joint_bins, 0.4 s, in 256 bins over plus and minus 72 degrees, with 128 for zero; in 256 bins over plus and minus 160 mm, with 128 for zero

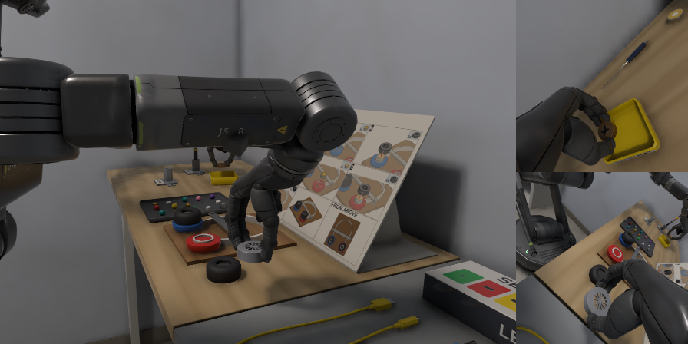R joints 109 46 -102 59 134 -99 -104, 533 -318 91, 0 0 -100, -48 88 0, 40, tips 15 19 124, 24 74 125, 6 74 125, -10 43 56, -22 42 51. L joints 69 77 -54 102 60 -68 36, 532 467 65, 1 8 -100, -98 -20 -2, 25, tips 16 -24 124, 23 -65 125, 6 -65 125, -10 -43 56, -22 -42 51. Torso joints 183. Base. Camera 461 -853 315, 14 97 -21, 99 -14 0

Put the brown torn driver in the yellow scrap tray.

128 128 128 128 128 128 128 66 128 128 128 128 128 128 128 128 128 128 128 128 128 128 128 126 127 120 128 122 136 135 28 127 132 129 128 125 129 128 127 128 128 128 128 128 128 128 128 128 128 128
